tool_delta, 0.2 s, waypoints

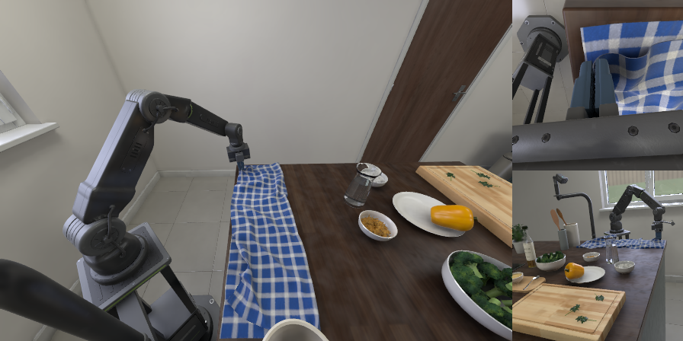R -72 464 664, 9 100 2, 97 -9 23, 2. Camera 492, 0 59 81, 100 0 0

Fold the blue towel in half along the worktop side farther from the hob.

R509509503507500510499
